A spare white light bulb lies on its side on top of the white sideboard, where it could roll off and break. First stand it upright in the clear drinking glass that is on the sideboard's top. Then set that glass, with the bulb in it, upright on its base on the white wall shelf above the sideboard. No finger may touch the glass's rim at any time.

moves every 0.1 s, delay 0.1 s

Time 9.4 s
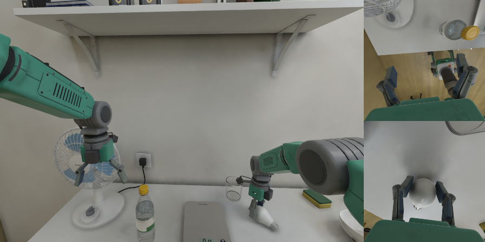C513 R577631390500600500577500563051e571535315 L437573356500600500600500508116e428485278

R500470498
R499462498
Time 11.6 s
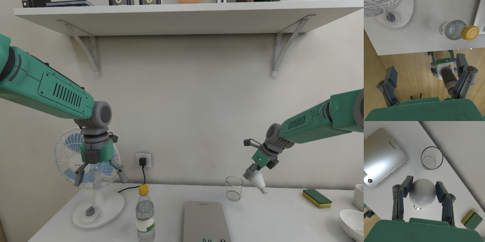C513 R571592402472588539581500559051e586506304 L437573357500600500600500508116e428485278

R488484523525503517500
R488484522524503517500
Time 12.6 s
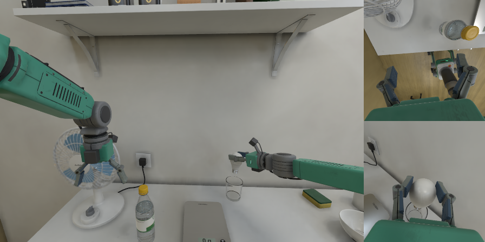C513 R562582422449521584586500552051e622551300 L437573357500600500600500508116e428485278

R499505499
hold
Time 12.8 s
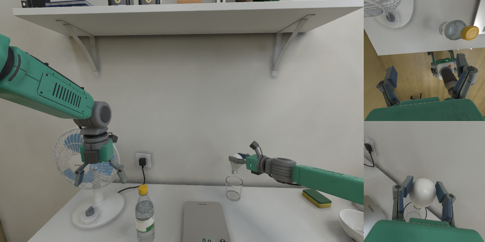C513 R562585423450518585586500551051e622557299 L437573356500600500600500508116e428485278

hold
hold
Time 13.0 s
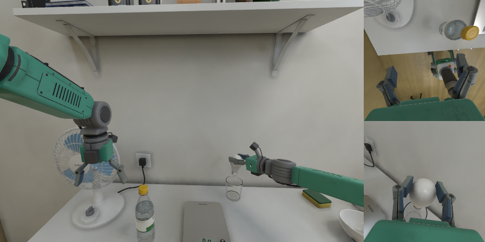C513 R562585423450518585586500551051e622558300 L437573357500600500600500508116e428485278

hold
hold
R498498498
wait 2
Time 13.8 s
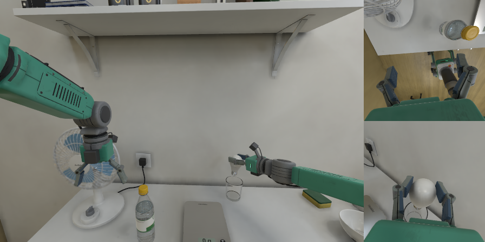C513 R562585423450518585586500551051e622558300 L437573357500600500600500508116e428485278

R500520496
R500529497501500500500
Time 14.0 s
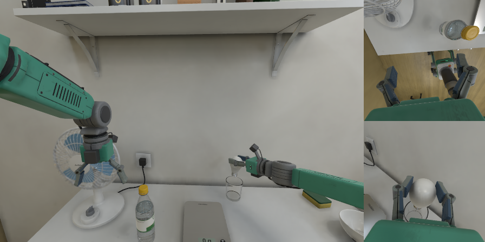C513 R562589422450519585586500551051e622562299 L437573357500600500600500508116e428485278

R499534498
R499534498
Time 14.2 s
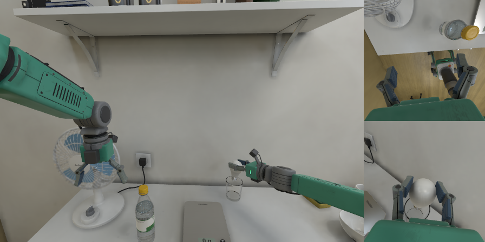C513 R563596422450518585586500551051e620569298 L437573357500600500600500508116e428485278

R498529498
R499522498
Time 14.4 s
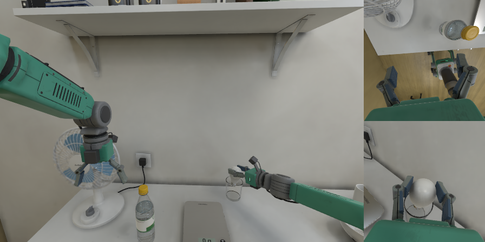C513 R562602422450518584586500551051e619573298 L437573357500600500600500508116e428485278

R499515498
R499510499500500500500
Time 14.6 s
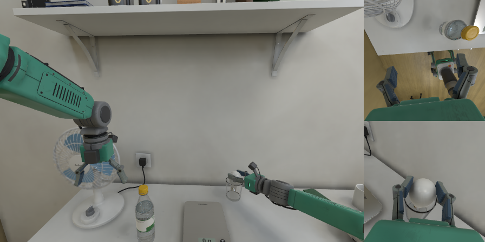C513 R562607422450518585586500551051e618577298 L437573357500600500600500508116e428485278

R499504499
hold
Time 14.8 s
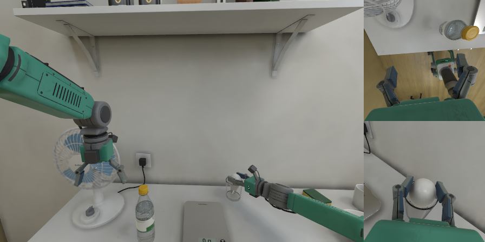C513 R562610422450518585586500551051e616579298 L437573357500600500600500508116e428485278

R499498498
hold
hold
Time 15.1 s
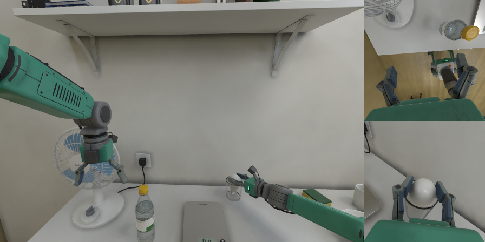C513 R562611422450518585586500551051e616579298 L437573357500600500600500508116e428485278

hold
R499498498500500500540
R499498498500500500540
R499498499500500500540
R499497499500500500540
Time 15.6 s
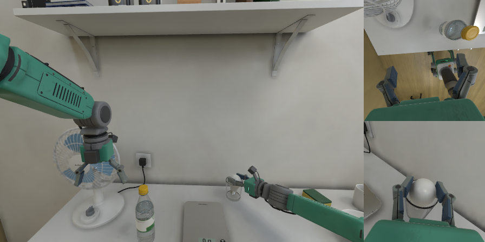C513 R562611422450518585586500551051e616579297 L437573357500600500600500508116e428485278

R499497499500500500540
R499498498500500500540
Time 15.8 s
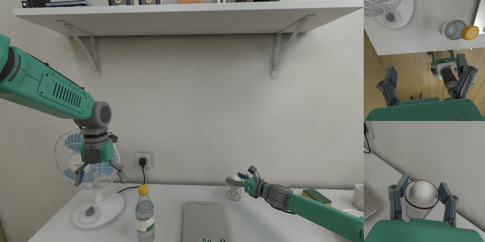C513 R562611422450518584586500551081e616579298 L437573357500600500600500508116e428485278

R499498498500500500526
hold
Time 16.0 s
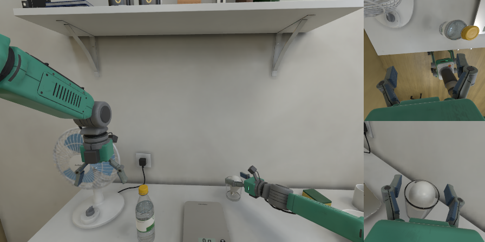C513 R562611422450518584586500551092e616579298 L437573357500600500600500508116e428485278

hold
hold
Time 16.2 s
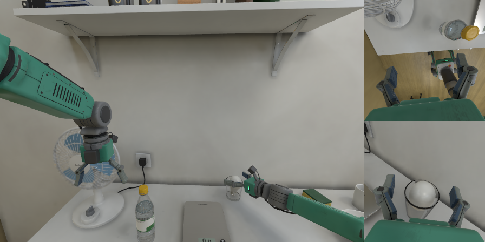C513 R562611422450518584586500551115e616579298 L437573357500600500600500508116e428485278

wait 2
R499500499
R499504500
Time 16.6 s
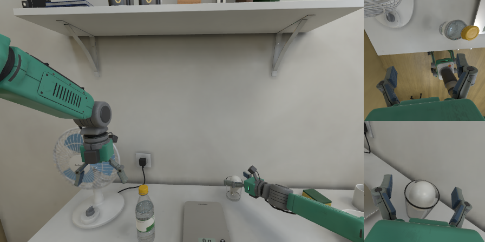C513 R562611422450518584586500551116e616579298 L437573357500600500600500508116e428485278

R498511500499500499500
R497519501498500499500
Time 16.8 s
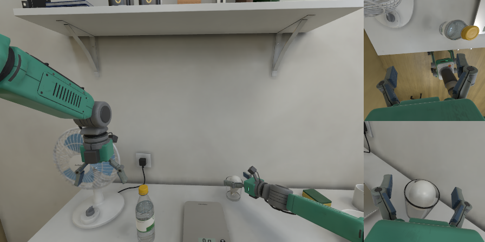C513 R562612422450518584586500551116e616580298 L437573357500600500600500508116e428485278

R498524502497500498500
R497525502497500498500
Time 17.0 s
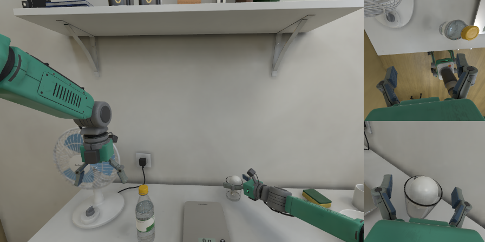C513 R562616423450520584586500551116e614581299 L437573357500600500600500508116e428485278

R498520502498500498500
R497515500
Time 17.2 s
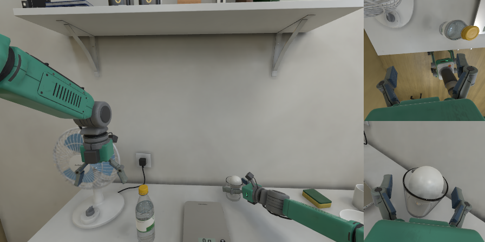C513 R562622423450522584586500551116e610583300 L437573357500600500600500508116e428485278

R499507500499500499500
hold
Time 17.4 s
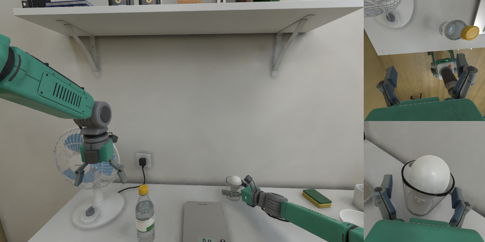C513 R561626424450524583586500552116e608584300 L437573357500600500600500508116e428485278

hold
hold
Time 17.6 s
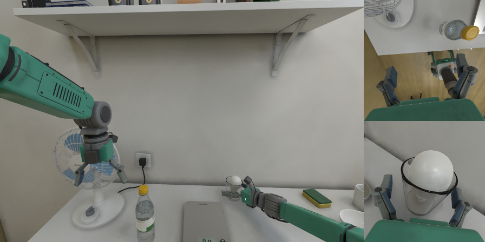C513 R561627424450524583586500552116e607584301 L437573357500600500600500508116e428485278

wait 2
R500497498
hold
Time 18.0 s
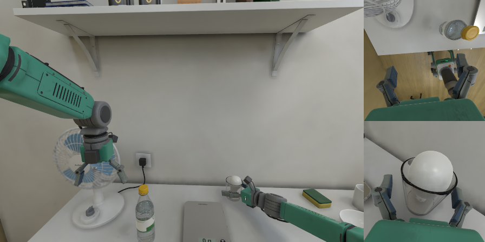C513 R561627424450524583586500552116e607584301 L437573357500600500600500508116e428485278

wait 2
R499498499500500500460
R499498499500500500460
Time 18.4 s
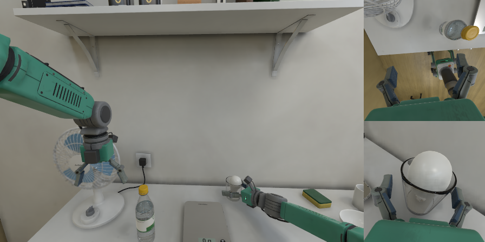C513 R561627424450524583586500552116e608584301 L437573357500600500600500508116e428485278

R499497498500500500460
hold
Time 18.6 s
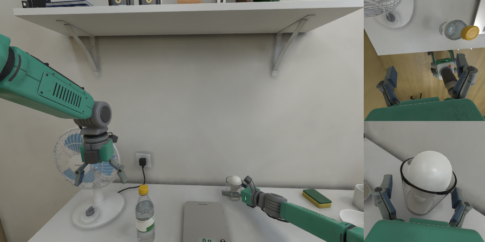C513 R561627424450525583586500552116e607584301 L437573357500600500600500508116e428485278

R500498498500500500460
R500498499500500500460
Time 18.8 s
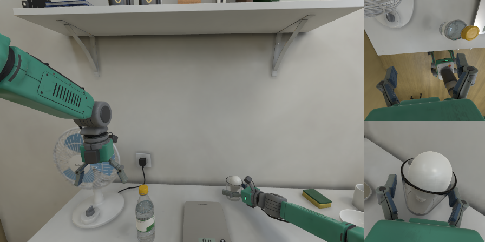C513 R561626424450525583586500552081e608584301 L437573357500600500600500508116e428485278

R500498499500500500460
R499498499500500500490
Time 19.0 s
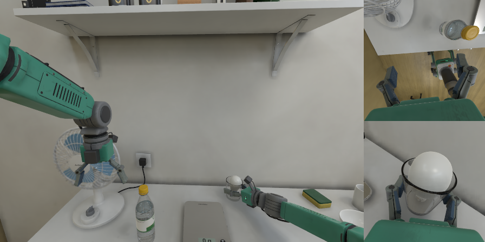C513 R561626424450525583586500552077e608584301 L437573357500600500600500508116e428485278

R499498498500500500490
R499498498500500500490
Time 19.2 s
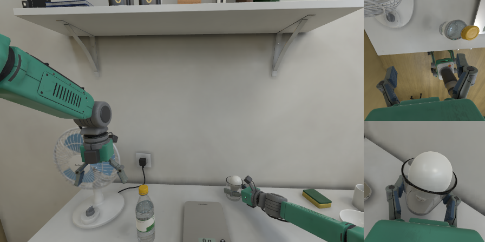C513 R562626424450525583586500552076e607583301 L437573357500600500600500508116e428485278

R499495498
R499490496
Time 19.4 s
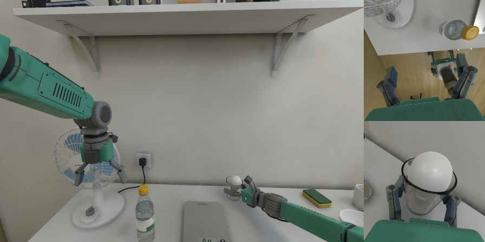C513 R562626424450525583586500552076e608583301 L437573357500600500600500508116e428485278

R499479494
R498468491
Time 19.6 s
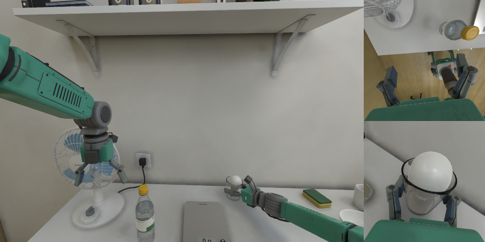C513 R562625423450525583586500552075e611581300 L437573356500600500600500508116e428485278

R499460489
R499459488
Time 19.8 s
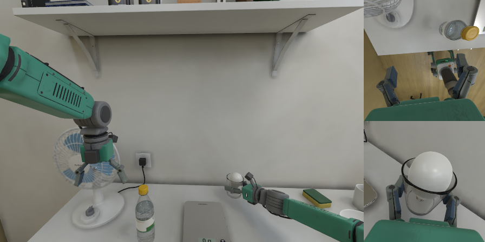C513 R561620422450525583586500551075e613579299 L437573356500600500600500508116e428485278

R499466490
R498476493
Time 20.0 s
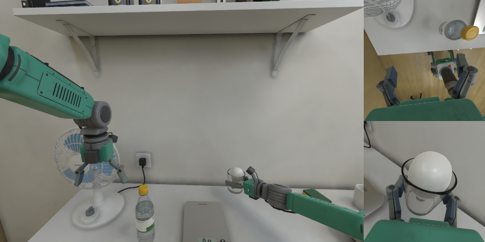C513 R561611420450525583586500551075e618574298 L437573356500600500600500508116e428485278

R498485496
hold
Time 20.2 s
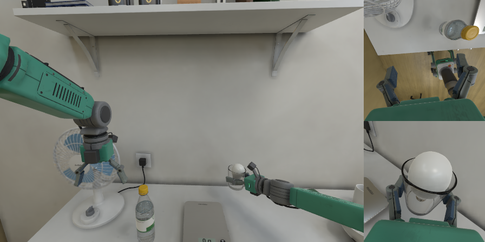C513 R561607418450525583586500552075e621570298 L437573356500600500600500508116e428485278

hold
hold
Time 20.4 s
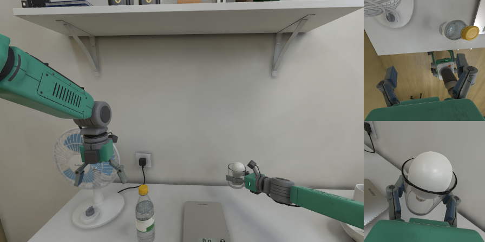C513 R561605418450525583586500552075e621569298 L437573356500600500600500508116e428485278

hold
R499495498 L499497498
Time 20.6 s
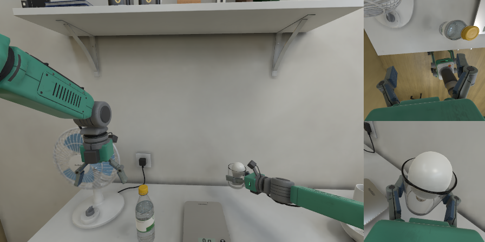C513 R561605418450525583586500552075e621569298 L437573356500600500600500508116e428485278

R499491498e497497501 L499493498e501498504
R500485498e497490502 L499487498e501492504
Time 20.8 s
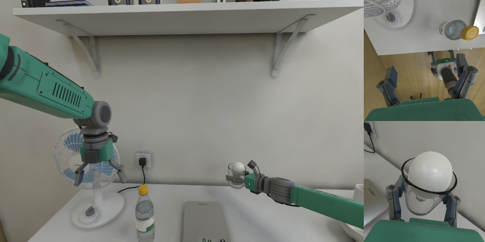C513 R561605418450525583586500552075e621569298 L437573356500600500600500508116e428485278

R500479499e496483502 L499480498e500486504
R499474499e497479502 L499476498e500484504
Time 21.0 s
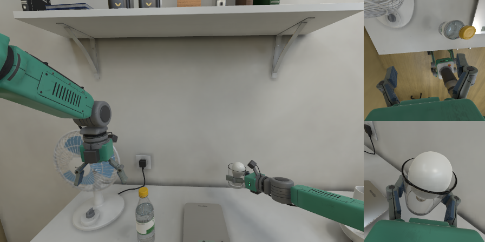C513 R561605418450525583586500552075e621570297 L437573356500600500600500508116e428486277

R499471498e497476503 L499473499e501482503
R499473498e498476502 L499474499e501482504
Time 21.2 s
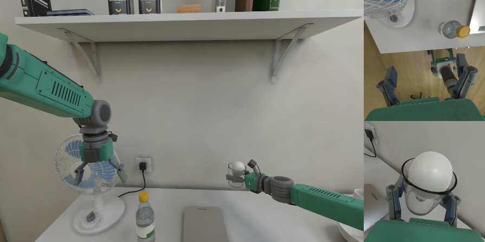C513 R561604418450524583586500552075e621570297 L437572356500600500600500508116e428486277

R499473498e497478502 L499475498e501482504
R499475499e496479502 L499476498e500483504
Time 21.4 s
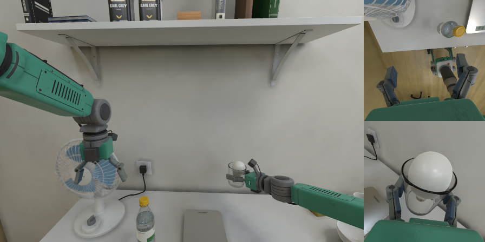C513 R561604418450525583586500552075e622569298 L437572356500600500600500508116e428486277

R499477499e496481502 L499479498e501484505
R499477498e496481502 L499479499e501484505
